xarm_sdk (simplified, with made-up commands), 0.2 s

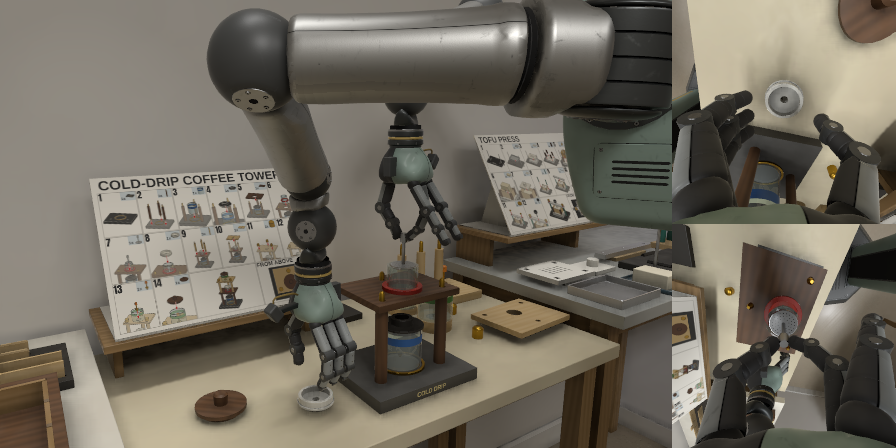R 405 41 278, 0 -1 -100, -100 4 0, 8, tips 0 -14 144, 23 89 140, 0 12 146, -23 90 139. L 475 207 72, 0 -1 -100, 98 -21 0, 70, tips 0 45 145, 23 -43 146, 0 -43 147, -23 -43 146. Base. Camera -13 815 466, 58 -79 -20, -81 -59 -1
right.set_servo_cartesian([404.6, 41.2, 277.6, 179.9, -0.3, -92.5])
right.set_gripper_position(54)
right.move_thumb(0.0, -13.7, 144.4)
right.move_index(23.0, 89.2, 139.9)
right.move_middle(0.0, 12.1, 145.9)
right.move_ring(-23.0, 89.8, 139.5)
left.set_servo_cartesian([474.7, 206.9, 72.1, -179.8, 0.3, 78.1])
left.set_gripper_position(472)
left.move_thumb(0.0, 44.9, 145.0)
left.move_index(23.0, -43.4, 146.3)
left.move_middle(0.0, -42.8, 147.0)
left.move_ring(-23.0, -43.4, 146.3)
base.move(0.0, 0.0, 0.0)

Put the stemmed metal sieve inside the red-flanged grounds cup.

right.set_servo_cartesian([405.6, 40.9, 272.8, 180.0, -0.3, -92.5])
right.set_gripper_position(0)
right.move_thumb(0.0, -6.1, 141.6)
right.move_index(23.0, 89.5, 140.0)
right.move_middle(0.0, 1.2, 141.6)
right.move_ring(-23.0, 89.8, 139.6)
left.set_gripper_position(478)
left.move_thumb(0.0, 45.6, 145.0)
left.move_index(23.0, -43.8, 146.3)
left.move_middle(0.0, -43.2, 147.0)
left.move_ring(-23.0, -43.9, 146.3)
base.move(0.0, 0.2, 0.0)
